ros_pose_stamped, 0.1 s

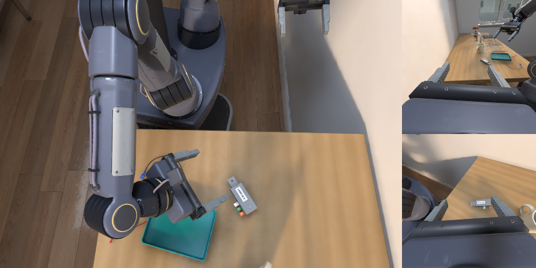R 220 -443 1051, 57 56 -60, 70 -72 -1, 105. L 378 -31 1078, 18 -97 -14, -98 -16 -13, 92. Camera 253 -595 1661, -10 37 -92, 97 22 -2
right_pose: {position: {x: 0.2198, y: -0.4432, z: 1.0509}, orientation: {x: -0.831, y: -0.335, z: -0.411, w: 0.171}}
right_gripper: {position: 0.1047}
left_pose: {position: {x: 0.3781, y: -0.0313, z: 1.0781}, orientation: {x: 0.548, y: -0.520, z: 0.530, w: 0.387}}
left_gripper: {position: 0.0920}

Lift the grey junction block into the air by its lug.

right_pose: {position: {x: 0.2387, y: -0.4419, z: 1.0330}, orientation: {x: -0.791, y: -0.457, z: -0.356, w: 0.196}}
right_gripper: {position: 0.0677}
left_pose: {position: {x: 0.3720, y: -0.0590, z: 1.0698}, orientation: {x: 0.536, y: -0.540, z: 0.524, w: 0.383}}
left_gripper: {position: 0.0870}
